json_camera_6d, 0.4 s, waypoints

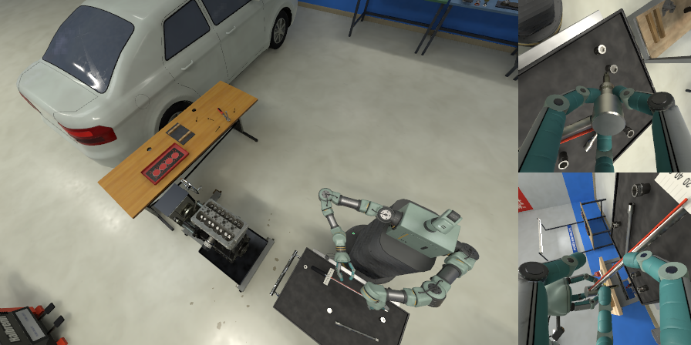R 519 641 1317, 3 97 -25, 71 15 69, 53, tips 0 -35 146, 30 17 146, -30 18 146. L 674 751 1223, 48 64 60, 68 17 -72, 15, tips 0 19 146, 11 -7 145, -12 -7 145. Base. Camera 2515, -9 -49 -87
{"right": {"position": [0.519, 0.641, 1.317], "rotation": [-0.708, 0.197, 0.679, 0.706, 0.152, 0.692], "gripper": 0.053, "thumb": [0.000, -0.035, 0.146], "index": [0.030, 0.017, 0.146], "middle": [-0.030, 0.018, 0.146]}, "left": {"position": [0.674, 0.751, 1.223], "rotation": [0.558, -0.751, 0.353, 0.677, 0.166, -0.717], "gripper": 0.015, "thumb": [0.000, 0.019, 0.146], "index": [0.011, -0.007, 0.145], "middle": [-0.012, -0.007, 0.145]}, "base": [0.000, 0.000, 0.000]}

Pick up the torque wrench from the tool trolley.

{"right": {"position": [0.473, 0.635, 1.344], "rotation": [-0.798, -0.077, 0.598, 0.601, -0.175, 0.780], "gripper": 0.054, "thumb": [0.000, -0.035, 0.146], "index": [0.030, 0.017, 0.146], "middle": [-0.030, 0.018, 0.146]}, "left": {"position": [0.673, 0.750, 1.223], "rotation": [0.558, -0.751, 0.354, 0.677, 0.165, -0.718], "gripper": 0.029, "thumb": [0.000, -0.012, 0.125], "index": [-0.021, 0.017, 0.113], "middle": [0.022, 0.016, 0.113]}, "base": [0.000, 0.000, 0.000]}
